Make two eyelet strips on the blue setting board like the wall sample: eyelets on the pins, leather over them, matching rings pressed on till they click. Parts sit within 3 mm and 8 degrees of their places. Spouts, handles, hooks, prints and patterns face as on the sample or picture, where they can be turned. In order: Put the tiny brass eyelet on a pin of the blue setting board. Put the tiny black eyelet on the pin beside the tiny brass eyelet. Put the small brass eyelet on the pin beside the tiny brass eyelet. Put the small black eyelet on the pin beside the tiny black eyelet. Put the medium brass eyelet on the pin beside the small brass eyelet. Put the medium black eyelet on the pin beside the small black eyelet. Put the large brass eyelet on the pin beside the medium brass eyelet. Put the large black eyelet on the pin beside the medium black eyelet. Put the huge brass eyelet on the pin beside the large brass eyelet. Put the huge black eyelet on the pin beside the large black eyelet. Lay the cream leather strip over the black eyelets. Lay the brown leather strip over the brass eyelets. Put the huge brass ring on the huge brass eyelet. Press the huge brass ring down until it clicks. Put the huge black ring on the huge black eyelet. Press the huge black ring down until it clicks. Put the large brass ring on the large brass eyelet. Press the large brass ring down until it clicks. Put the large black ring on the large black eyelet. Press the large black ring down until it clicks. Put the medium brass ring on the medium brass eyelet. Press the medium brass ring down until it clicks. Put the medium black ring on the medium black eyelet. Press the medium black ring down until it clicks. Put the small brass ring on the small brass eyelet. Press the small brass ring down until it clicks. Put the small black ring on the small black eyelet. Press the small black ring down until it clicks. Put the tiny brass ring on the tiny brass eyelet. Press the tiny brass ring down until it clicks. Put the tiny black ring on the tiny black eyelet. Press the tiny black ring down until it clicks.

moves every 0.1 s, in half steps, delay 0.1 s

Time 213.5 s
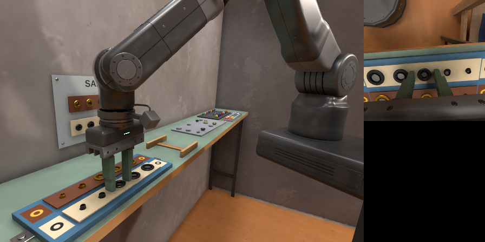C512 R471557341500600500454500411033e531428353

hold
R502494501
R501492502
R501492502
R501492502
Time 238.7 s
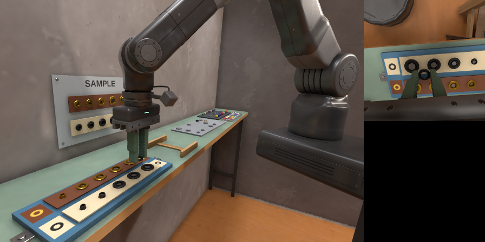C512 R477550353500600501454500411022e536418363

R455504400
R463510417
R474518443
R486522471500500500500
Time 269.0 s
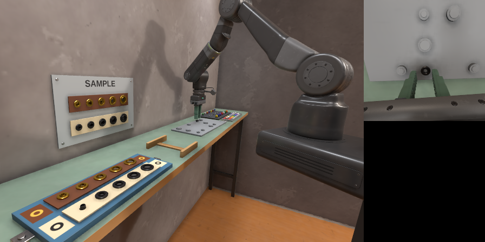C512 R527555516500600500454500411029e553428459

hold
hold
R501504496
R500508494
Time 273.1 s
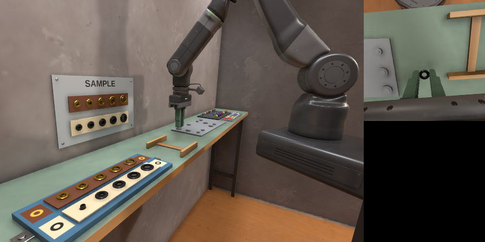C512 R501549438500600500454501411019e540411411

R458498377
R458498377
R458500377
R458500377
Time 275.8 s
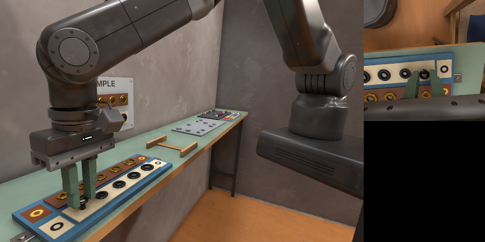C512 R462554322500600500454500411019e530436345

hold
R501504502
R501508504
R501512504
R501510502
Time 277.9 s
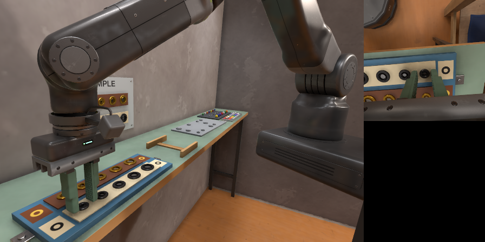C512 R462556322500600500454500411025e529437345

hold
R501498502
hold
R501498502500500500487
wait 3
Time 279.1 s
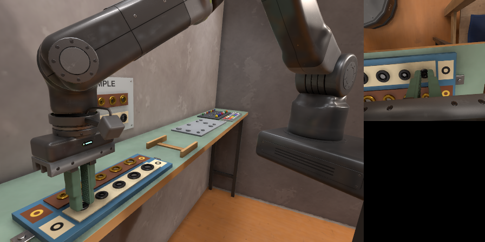C512 R462557322500600500454500411012e529438345

R502526501
R502532501
hold
hold
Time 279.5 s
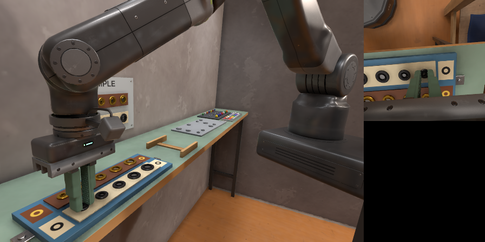C512 R462557322500600500454500411012e528438344

R501522502
R502514501
R502508501
R502502501
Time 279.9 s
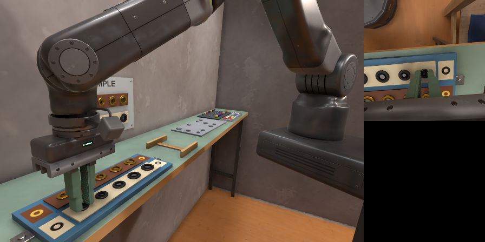C512 R462557322500600500454500411012e528438344

hold
hold
R502488501500500500536
R501472502
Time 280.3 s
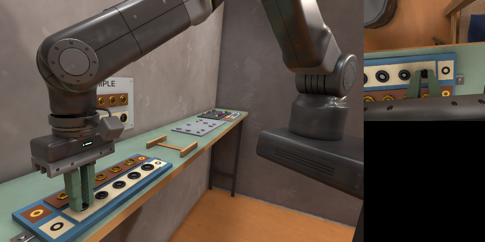C512 R462557322500600500454500411012e529438344

R502444506
R502424516
R504416536
R505422559
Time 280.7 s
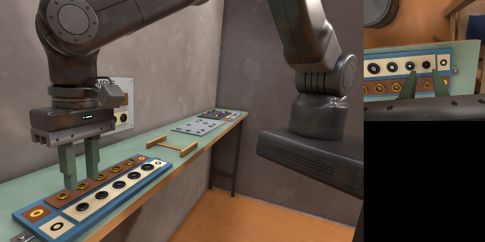C512 R462544324500600500454500411040e532431347

R508438575
R507456581
R505470571500500500500
R505478559
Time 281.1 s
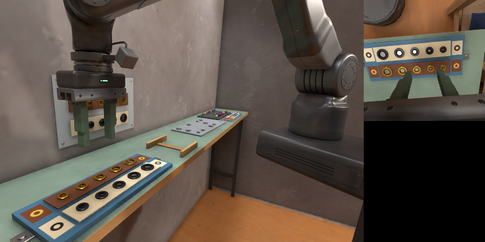C512 R463532340500600500454500411048e536421357

R505484540
R503490526
hold
hold
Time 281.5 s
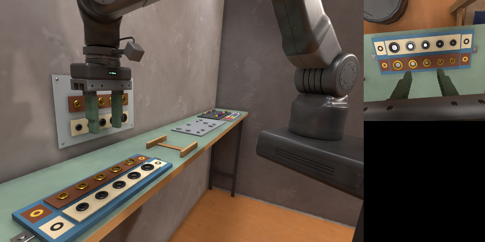C512 R463529347500600500454500411048e538417362

hold
hold
hold
hold
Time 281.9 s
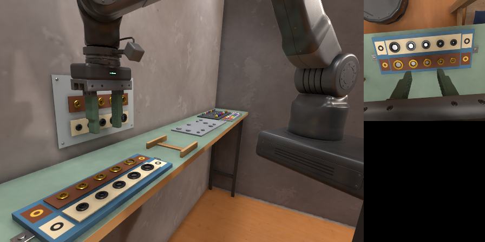C512 R463529347500600500454500411048e538417362

hold
R502500501
hold
hold
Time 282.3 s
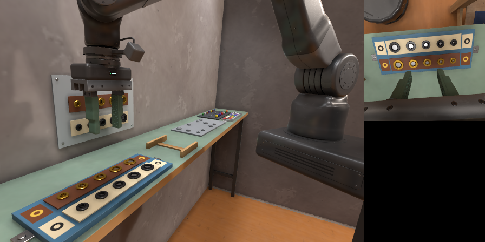C512 R463530347500600500454500411048e538417362

done
